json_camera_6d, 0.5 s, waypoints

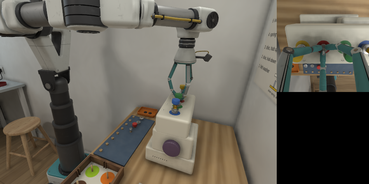R 182 18 635, -1 93 37, -81 21 -55, 9, tips 0 -9 199, 11 7 200, -10 6 199. Base. Camera 500, 1 -93 -36
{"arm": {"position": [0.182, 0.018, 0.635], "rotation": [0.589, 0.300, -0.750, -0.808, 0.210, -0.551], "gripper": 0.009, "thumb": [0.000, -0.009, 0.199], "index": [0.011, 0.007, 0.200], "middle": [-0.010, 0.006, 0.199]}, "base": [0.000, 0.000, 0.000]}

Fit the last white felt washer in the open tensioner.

{"arm": {"position": [0.181, 0.020, 0.635], "rotation": [0.589, 0.300, -0.750, -0.808, 0.210, -0.551], "gripper": 0.024, "thumb": [0.000, -0.019, 0.199], "index": [0.016, 0.009, 0.199], "middle": [-0.016, 0.009, 0.200]}, "base": [0.000, 0.000, 0.000]}
